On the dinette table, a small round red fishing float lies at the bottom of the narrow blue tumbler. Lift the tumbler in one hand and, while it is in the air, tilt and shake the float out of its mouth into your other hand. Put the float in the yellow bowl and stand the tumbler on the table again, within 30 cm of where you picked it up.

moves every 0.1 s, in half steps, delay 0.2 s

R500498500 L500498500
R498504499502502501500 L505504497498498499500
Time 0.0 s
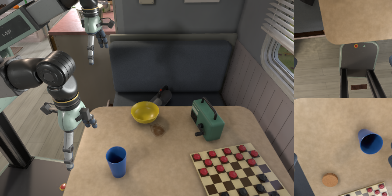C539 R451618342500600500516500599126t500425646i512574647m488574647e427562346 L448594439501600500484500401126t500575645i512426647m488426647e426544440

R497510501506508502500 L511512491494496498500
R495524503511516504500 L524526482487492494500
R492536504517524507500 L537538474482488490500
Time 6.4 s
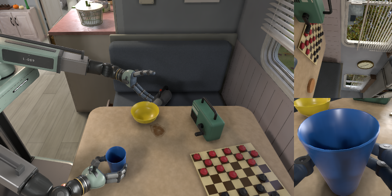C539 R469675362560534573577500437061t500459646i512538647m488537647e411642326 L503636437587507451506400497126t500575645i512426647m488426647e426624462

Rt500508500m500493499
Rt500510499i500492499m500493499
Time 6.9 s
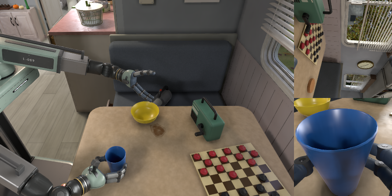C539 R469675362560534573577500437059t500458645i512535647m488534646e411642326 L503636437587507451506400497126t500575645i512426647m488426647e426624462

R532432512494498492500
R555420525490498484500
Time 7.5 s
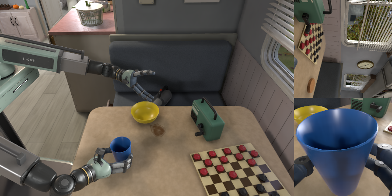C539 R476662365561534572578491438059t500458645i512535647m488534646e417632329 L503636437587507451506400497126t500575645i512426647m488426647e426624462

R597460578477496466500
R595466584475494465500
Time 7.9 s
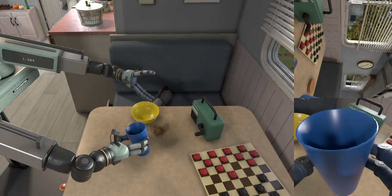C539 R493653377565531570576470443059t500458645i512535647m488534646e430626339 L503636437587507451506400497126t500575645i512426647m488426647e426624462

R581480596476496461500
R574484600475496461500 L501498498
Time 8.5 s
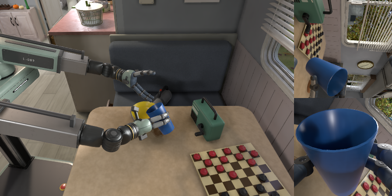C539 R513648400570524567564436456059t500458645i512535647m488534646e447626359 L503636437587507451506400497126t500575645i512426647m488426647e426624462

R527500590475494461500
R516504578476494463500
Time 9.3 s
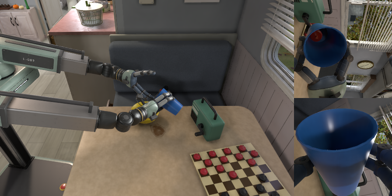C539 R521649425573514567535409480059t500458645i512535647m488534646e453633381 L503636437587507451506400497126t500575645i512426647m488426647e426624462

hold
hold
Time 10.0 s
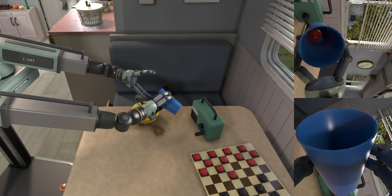C539 R520649426573513567533407482059t500458645i512535647m488534646e452633382 L503636437587507451506400497126t500580643i512422645m488422645e426624462

hold
Lt500505495
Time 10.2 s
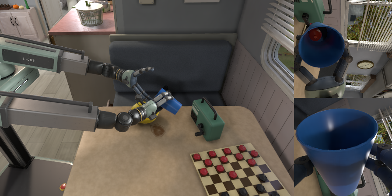C539 R520649426573513567533407482059t500458645i512535647m488534646e452633382 L503636437587507451506400497126t500594633i512407636m488407636e426624462

Lt500501498
hold
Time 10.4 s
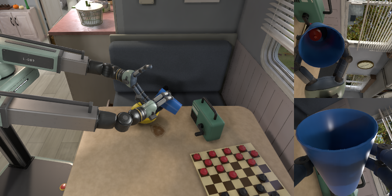C539 R520649426573513567533407482059t500458645i512535647m488534646e452633382 L503636437587507451506400497126t500602626i512399630m488399630e426624462

R492496504497500495500
R482492511496500492500
R467488519492500485500
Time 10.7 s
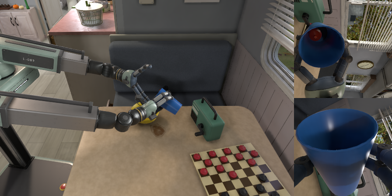C539 R520649426573513567533407482059t500458645i512535647m488534646e452633382 L503636437587507451506400497126t500601626i512398629m488398629e426624462

R452484527489500480500
R442480530487500475500
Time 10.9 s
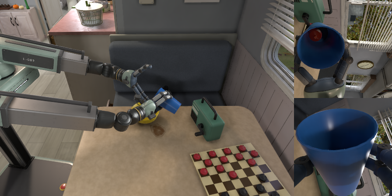C539 R519649427574512566531406483059t500458645i512535647m488534646e451633382 L503636437587507451506400497126t500601626i512398629m488398629e426624462

R437478533484500472500
R442476532482500469500
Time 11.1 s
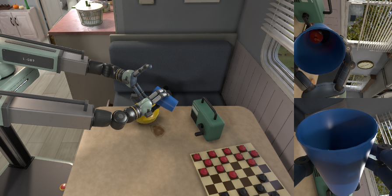C539 R515648429574510566525404486059t500458645i512535647m488534646e447633384 L503636437587507451506400497126t500601626i512398629m488398629e426624462

R447476530481500467500
R454476526480498462500
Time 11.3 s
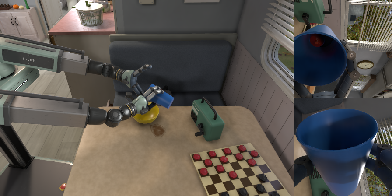C539 R510646432575507566517402491059t500458645i512535647m488534646e442633386 L503636437587507451506400497126t500601626i512398629m488398629e426624462

R464478520479498460500
R473478513478500457500
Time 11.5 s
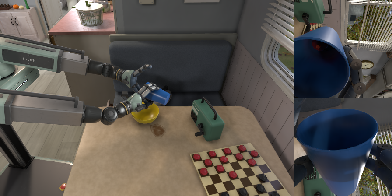C539 R505644435576503565508400496059t500458645i512535647m488534646e437633389 L503636437587507451506400497126t500601626i512398629m488398629e426624462

R478480510478500457500 L498498499499500497500
R480482511476500457500 L497498501497500495500
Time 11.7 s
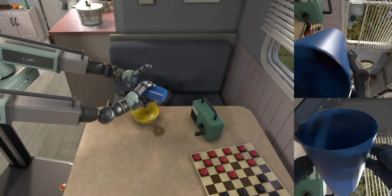C539 R503642436575499566496400502059t500458645i512535647m488534646e434634390 L503636437587507451506400497126t500601626i512398629m488398629e426624462

R482484509476500457500 L496496501495500490500
R484486510477500459500 L495494503492500485500i500499499
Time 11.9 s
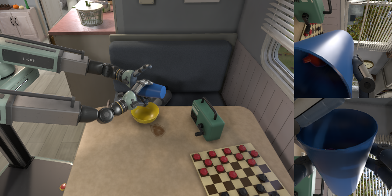C539 R501640437575494566484402509059t500458645i512535647m488534646e433635391 L503636437587506451505400497126t500601626i512398629m488398629e426624462

R486490506480500462500 L493494502489500482500
R492494504488500477500 L495494503491500482500
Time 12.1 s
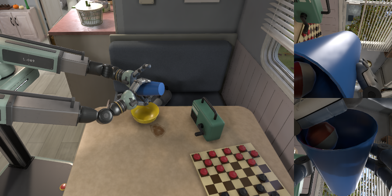C539 R499639438574489567472405516059t500458645i512535647m488534646e432636391 L502636437587503451502400498126t500601626i512398629m488398629e426625462

R503500497500500500500 Li500498499
R504500495504500508500
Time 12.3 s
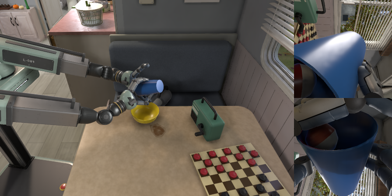C539 R498638439572485567462410521059t500458645i512535647m488534646e432637391 L502635437587497451497400502126t500601626i512398629m488398629e426627463

R496496499497500495500 Li500499499
R496494501493500487500 L498496499499500497500
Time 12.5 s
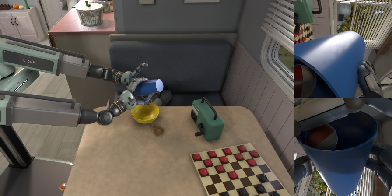C539 R499638438572485567462410521059t500458645i512535647m488534646e432638391 L502635438587493451494400503126t500601626i512397628m488398629e426629463

R505494497499500497500 L497496501497500495500
R516492490 L497496501494500492500i500501501
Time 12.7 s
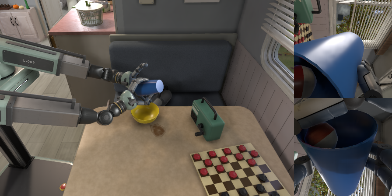C539 R498638438572485567461410522059t500458645i512535647m488534646e432637391 L502635438587493451494400503126t500601626i512396628m488398629e426630463

R518486489499500502500 L496496501495500490500
R513486492497500495500 L496498501494500492500
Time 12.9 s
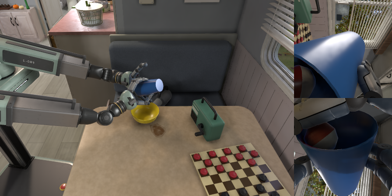C539 R499638438572485568460411522059t500458645i512535647m488534646e432638391 L501635438587491452492400504126t500601626i512398628m488398629e426630463

hold
L498498499499500497500
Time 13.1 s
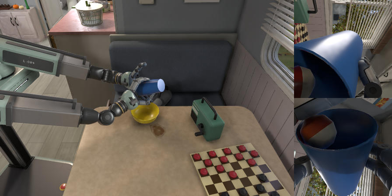C539 R500637437572485568461411522059t500458645i512535647m488534646e433637390 L501635438587488452489401506126t500601626i512397628m488398629e426631463

hold
L500498500
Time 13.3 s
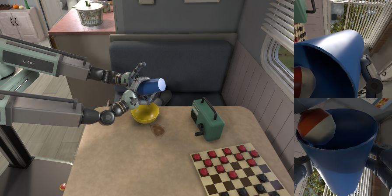C539 R501636437572484568459412523059t500458645i512535647m488534646e434637390 L501635438587486452488401507126t500601626i512397629m488398629e426633463

hold
hold
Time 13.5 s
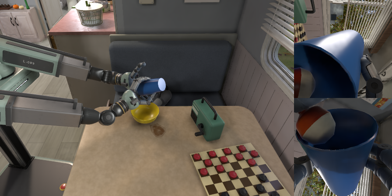C539 R501636437572484568459412523059t500458645i512535647m488534646e434637390 L501635438587486452488401507126t500601626i512397629m488398629e426633463

hold
R508498494501500504500 Lt500497504i500504503m500504503
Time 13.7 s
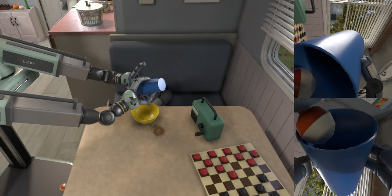C539 R501636437572484568459412523059t500458645i512535647m488534646e434637390 L501635438587486452488401507126t500601626i512397629m488398629e426633463

R518500489504500508500 Lt500488510i500514508m500513508
R531494480507500511500 L498496499499500497500t500488510i500513508m500513508
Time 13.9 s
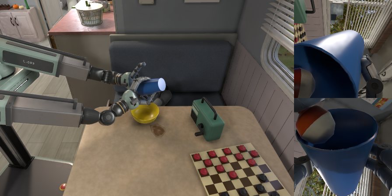C539 R501636437572484568459412523059t500458645i512535647m488534646e434637390 L501635438587486452488401507126t500601626i512397629m488398629e426633463

R539490476507500513500 Lt500487510i500512507m500512507
R544482474507500513500 L498498499499500497500t500489508i500511507m500510507
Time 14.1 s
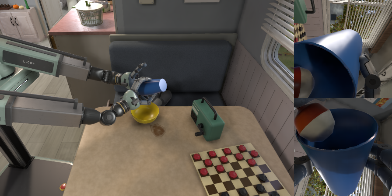C539 R503636436572485568461410522059t500458645i512535647m488534646e435636390 L501635438587486452488401507126t500596631i512405634m488405634e426633463

R546478472507500513500 Lt500489507i500512508m500512508
R549478471509500518500 Lt500489507i500511507m500511507
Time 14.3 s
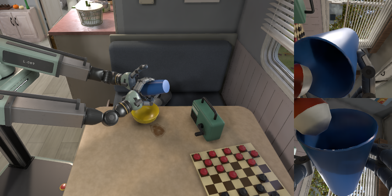C539 R506636434573486567465409520059t500458645i512535647m488534646e438636388 L501634438586485452487401507126t500589637i512411637m488412637e426633463

R549480471512500521500 Lt500490505i500511506m500512506
R544482474515502526500 Lt500492504i500511504m500512504
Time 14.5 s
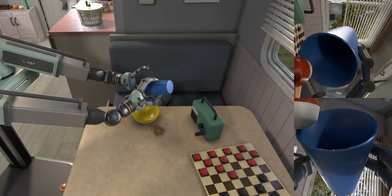C539 R510634432573488567468407518059t500458645i512535647m488534646e441634387 L501635438586485452486401507126t500582641i512418642m488418642e426633463

R536488478516502528500 Lt500492501i500511502m500511502
R526490483516500528500 Li500513501m500514501
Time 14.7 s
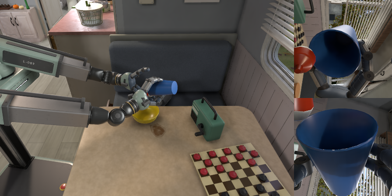C539 R514633430574490567474405515059t500458645i512535647m488534646e445631385 L501635438586485452486401507126t500576645i512424645m488424645e426633463

R519492487513500525500 Lt500495500i500512500m500512500
R511494493 Lt500492500i500512500m500511500
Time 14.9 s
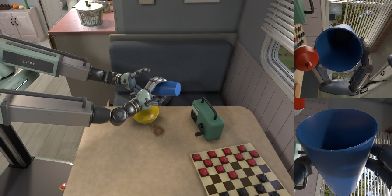C539 R517632428575493566482402510059t500458645i512535647m488534646e447629384 L501635438586485452486401507122t500571646i512431647m488432647e426633463

Lt500490500i500505500m500504500
Lt500491500i500505500m500504500
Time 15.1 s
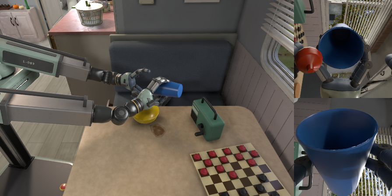C539 R519632427575496566489401506059t500458645i512535647m488534646e449627383 L501635438586485452486401507112t500569645i512439647m488440647e426633463

Lt500492500
Lt500501501i500504500m500504500
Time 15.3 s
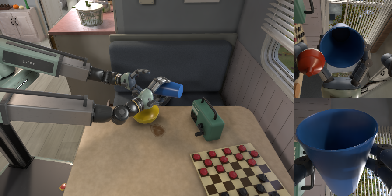C539 R519631427575497566491401506059t500458645i512535647m488534646e449626383 L501635438586485452486401507102t500562646i512443647m488443647e426633463

Lt500500499i500501500m500501500
Lt500501500i500501500
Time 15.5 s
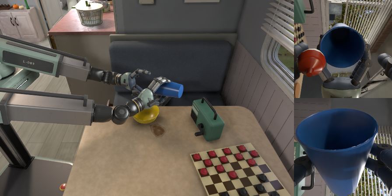C539 R519631427575497566491401506059t500458645i512535647m488534646e449626383 L501635438586485452486401507096t500558646i512445647m488445647e426633463

Lt500494500i500504500m500504500
Lt500488501i500509501m500509501
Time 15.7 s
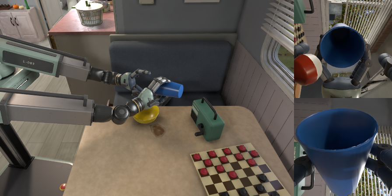C539 R519631427575497566491401506059t500458645i512535647m488534646e449626383 L501635438586485452486401507096t500559646i512446647m488446647e426633463

Lt500491501i500499500m500499500
Lt500488501i500497500m500497500
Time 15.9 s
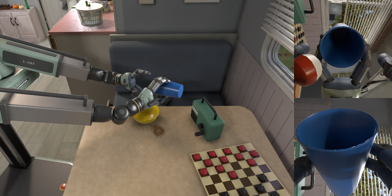C539 R519631427575497566491401506059t500458645i512535647m488534646e449626383 L501635438586485452486401507092t500557646i512447647m488447647e426633463

Lt500488500
Lt500484499
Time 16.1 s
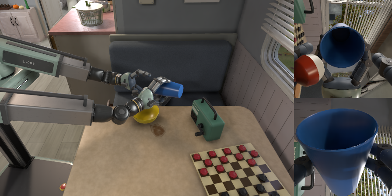C539 R519631427575497566491401506059t500458645i512535647m488534646e449626383 L501635438586485452486401507083t500550647i512450647m488449647e426633463

R501498498502500501500 Lt500484498
Lt500485497
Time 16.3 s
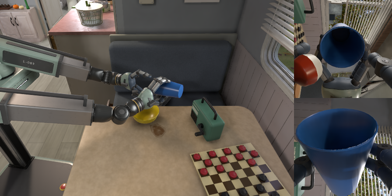C539 R519631427575497566491401506059t500458645i512535647m488534646e449626383 L501635438586485452486401507079t500542647i512447647m488446647e426633463

Lt500485496
Lt500485496
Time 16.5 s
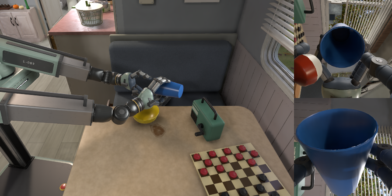C539 R519631427575497566491401505059t500458645i512535647m488534646e449626383 L501635438586485452486401507069t500533646i512446647m488446647e426633463

R498498499 Lt500486495
Lt500486494
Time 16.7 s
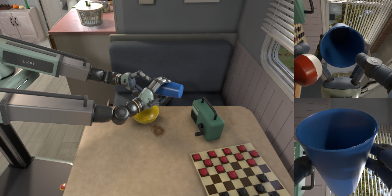C539 R519631427575496566491401505059t500458645i512535647m488534646e449627383 L501635438586485452486401507060t500524643i512446647m488446647e426633463

Lt500487493
Lt500487493
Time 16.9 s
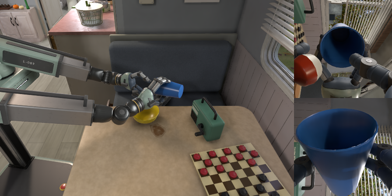C539 R519631427575496566491401505059t500458645i512535647m488534646e449627383 L501635438586485452486401507052t500515641i512446647m488446647e426633463

Lt500489493
Lt500490494
